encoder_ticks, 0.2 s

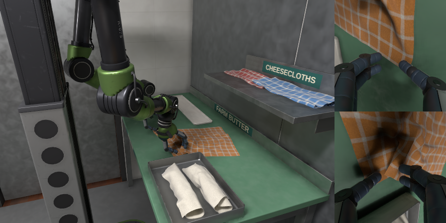R joints -48 -2 76 6 -80 47, 370 35 828, 53 -1 -85, 85 -1 53, 30, tips 0 -24 145, 12 23 146, -12 23 146. L joints 18 -22 94 -2 -80 -17, 337 283 829, 52 -1 -85, -85 0 -52, 29, tips 0 24 146, 12 -23 147, -12 -22 147. Torso joints 818. Base. Camera 33 -810 1393, 29 88 -39, 95 -32 -1
1503,2029,2914,2118,1137,2582,30,0,-24,145,12,23,146,-12,23,146,2247,1801,3115,2020,1136,1851,29,0,24,146,12,-23,147,-12,-22,147,818,0,0,2048

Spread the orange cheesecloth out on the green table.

1462,1999,2944,2133,1133,2620,34,0,-28,146,12,22,146,-12,23,146,2269,1782,3123,2012,1140,1832,35,0,30,147,12,-22,147,-12,-22,146,817,0,0,2048
